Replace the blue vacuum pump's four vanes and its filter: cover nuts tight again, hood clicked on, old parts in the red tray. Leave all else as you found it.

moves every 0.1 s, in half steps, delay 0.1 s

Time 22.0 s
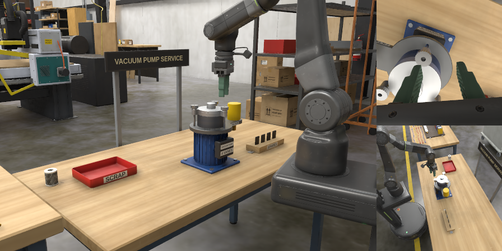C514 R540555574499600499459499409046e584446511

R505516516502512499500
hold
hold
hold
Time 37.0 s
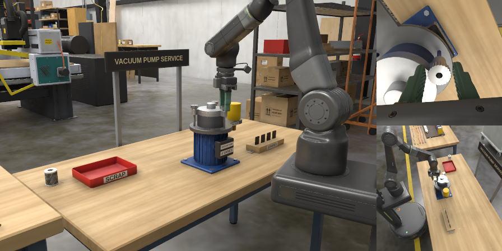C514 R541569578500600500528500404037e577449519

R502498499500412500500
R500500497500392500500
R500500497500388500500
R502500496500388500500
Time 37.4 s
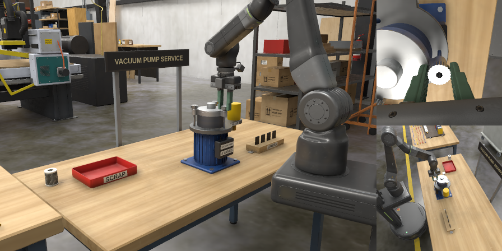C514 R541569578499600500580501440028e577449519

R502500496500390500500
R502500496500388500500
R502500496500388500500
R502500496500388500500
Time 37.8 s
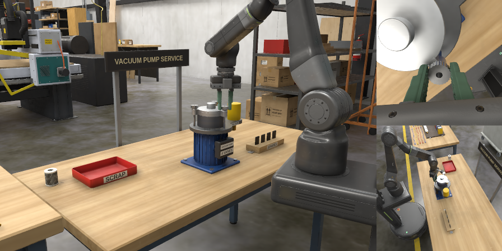C514 R541569578499600500598501519028e577449519

R502500496500388500500
R502500496500390500500
R503500498500390500500
R503500498500388500500
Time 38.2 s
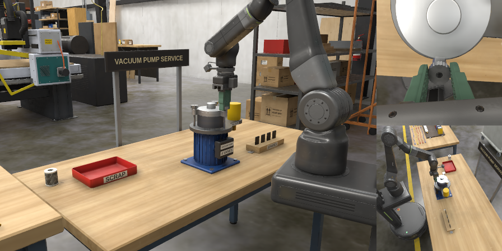C514 R541569578500600500552500585028e577449519

R503498498500388500500
R503498498500388500500
R503498498500388500500
R503498498500388500500
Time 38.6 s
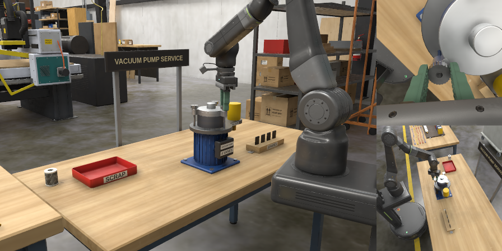C514 R541569578500600500472500596028e577449519

R503498498500390500500
R503498498500390500500
R503498498500388500500
R503498498500388500500
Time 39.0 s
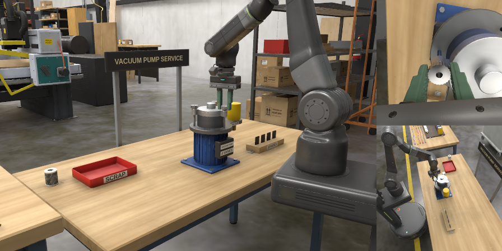C514 R541569578500600500410500544028e577449519

R503498498500388500500
R502498499500388500500
R502498499500396500510
R502498499500436500508
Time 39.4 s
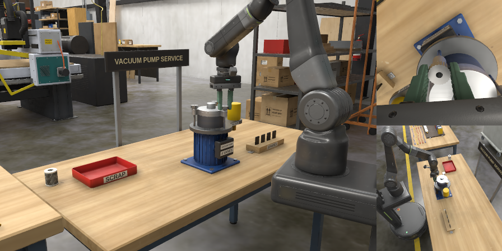C514 R541569578500600500407500463028e577449519

R502498499500476500500
hold
R502500499
hold
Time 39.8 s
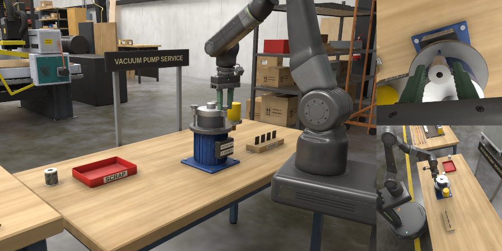C514 R541569578500600500416500446036e578449519

hold
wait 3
R500498497500546500500
R500498497500594500500
R502500499500610500500
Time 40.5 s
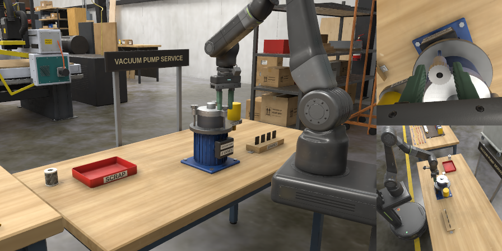C514 R541569578500600500406500467036e577449519

R502500499500612500500
R502500499500612500500
R502498499500612500500
R502498499500612500500
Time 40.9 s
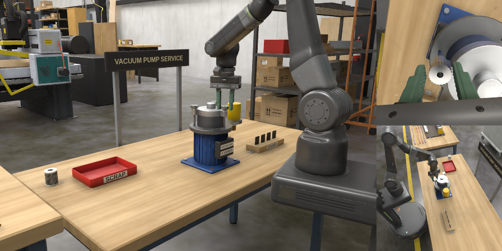C514 R541569578500600500412500548036e577449519

R499500498500612500500
R499500498500610500500
R502500499499610498500
R502498499499612498500
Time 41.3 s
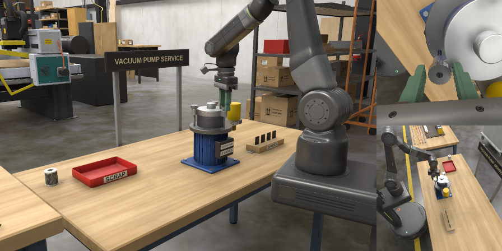C514 R541569578500600500476500597036e577449519

R502498499500612500500
R500498497502612499500
R500500497500612500500
R502500499500612500500
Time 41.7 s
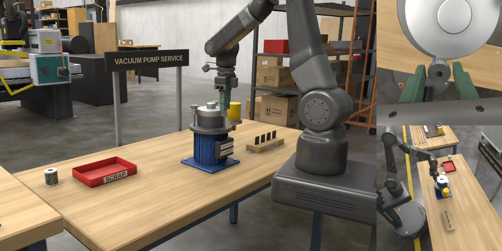C514 R541569578500600500556500583036e577449519

R502500499500612500500
R502500499500612500500
R500500497500612500500
R502498499500612500500
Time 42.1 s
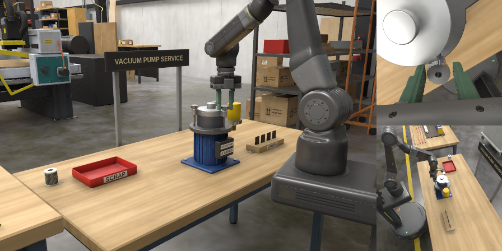C514 R541569578500600500599500513036e577449519

R500498500500610500500
R500498500500610500500
R500500497502612499500
R500500497502612499500
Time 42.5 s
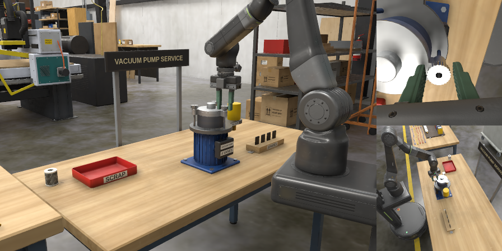C514 R541569578500600500577500436036e577449519

R502500499501604502483
R502498499501564502500
R502498499500512500500
R499498498500454500500
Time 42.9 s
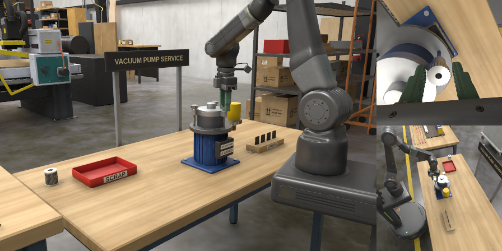C514 R541569578500600500528500404035e577449519

R500500497500412500500
R500500497500392500500
R500500497500388500500
R502500496500388500500
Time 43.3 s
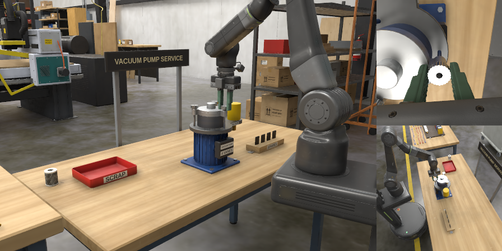C514 R541569578500600500580501440028e577449519

R502500496500388500500
R502500496500388500500
R502500496500388500500
R502500496499390498500
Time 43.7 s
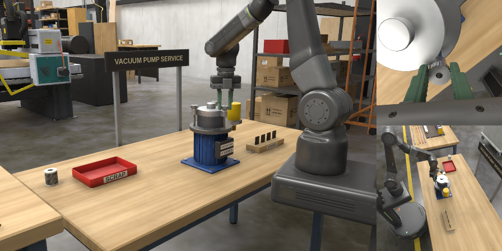C514 R541569578499600500598501519028e578449519

R502500496500390500500
R502500496500388500500
R502500496500388500500
R503500498500388500500
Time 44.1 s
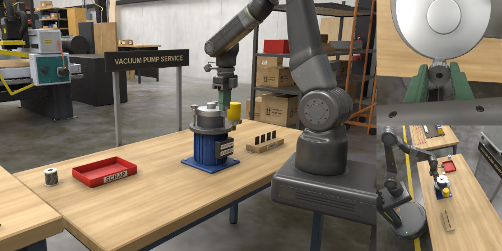C514 R541569578499600500552500585028e577449519

R503500498499388498500
R503500498500388500500
R503500498500390500500
R503500498500390500500
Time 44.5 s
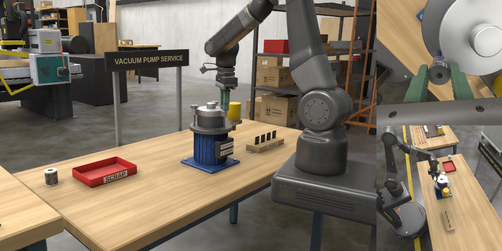C514 R541569578500600500472500596028e577449519

R503500498502388499500
R503500498502388499500
R503500498500388500500
R503500498500388500500
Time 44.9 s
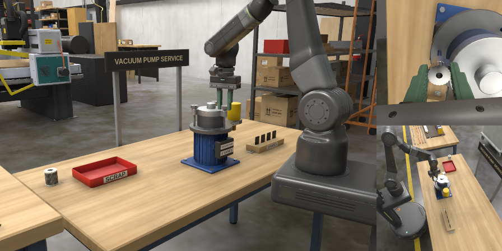C514 R541569578500600500410500544028e577449519

R503498498500390500500
R502498499500390500500
R502498499500396500510
R502500499500434500508
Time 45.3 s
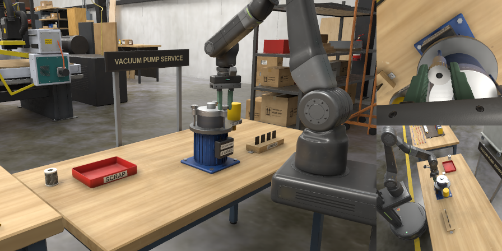C514 R541569578500600500407500464028e577449519

R502500499500476500500
hold
hold
R502498499
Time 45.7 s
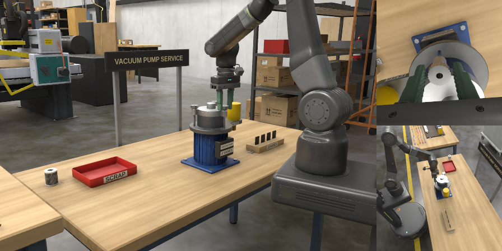C514 R541569578500600500416500446036e577449519

hold
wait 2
R500500497500546500500
R500500497500592500500
R502498499500610500500
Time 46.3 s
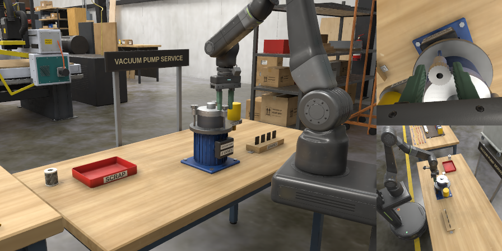C514 R541569578500600500406500467036e577449519

R500498500500612500500
R500498500500612500500
R502500499500612500500
R502500499500612500500
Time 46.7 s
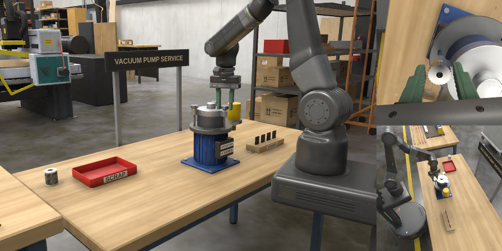C514 R541569578500600500412500548036e577449519

R500498497500612500500
R500498497500612500500
R502500499500612500500
R502500499500610500500
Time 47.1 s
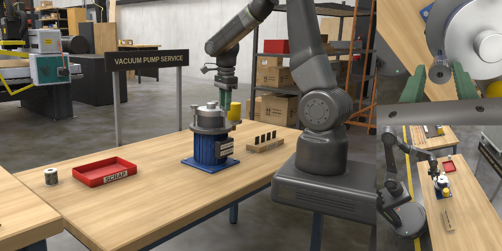C514 R541569578500600500477500597036e578449519

R502498499500610500500
R500498497500612500500
R500500497500612500500
R502500499500612500500
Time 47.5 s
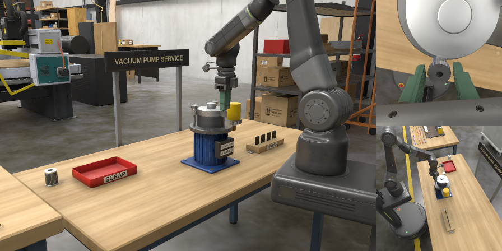C514 R541569578499600500556500583036e578449519

R500498500500612500500
R500498500500612500500
R500500497500612500500
R502500499500612500500
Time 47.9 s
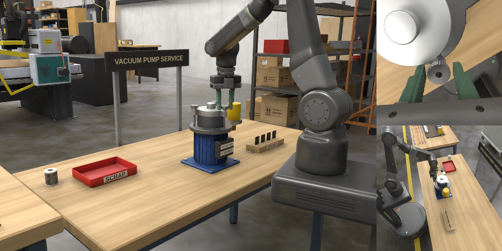C514 R541569578500600500599500513036e578449519

R502498499500610500500
R502498499500610500500
R500498497500612500500
R500500497500612500500
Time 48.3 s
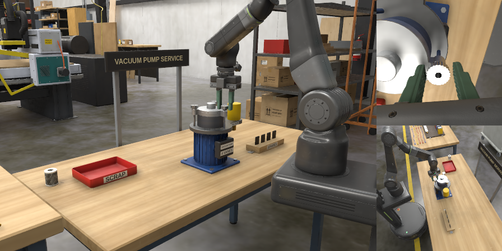C514 R541569578500600500577500436036e578449519

R502500499500604500482
R502500499501564502500
R500498500501512502500
R500498497500454500500
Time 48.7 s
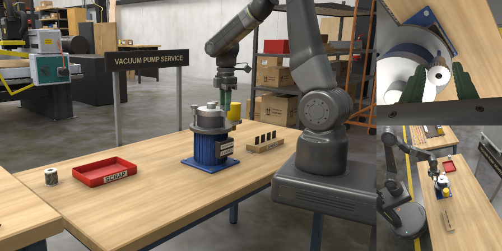C514 R541569578500600500528500404036e578449519

R502498499500412500500
R500498497500392500500
R500498497500388500500
R502498496500388500500
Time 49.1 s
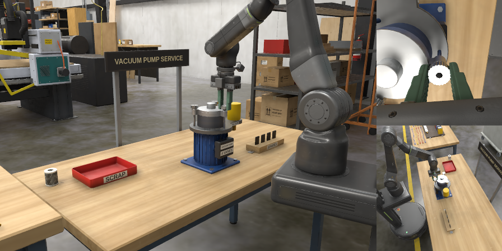C514 R541569578500600500580500440027e578449519

R502498496500390500500
R502496496500388500500
R502496496500388500500
R502496496500388500500
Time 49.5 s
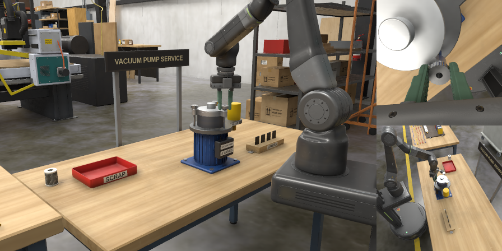C514 R541569578499600500598501519027e578449519

R502496496500390500500
R503496498500390500500
R503496498500388500500
R503496498500388500500
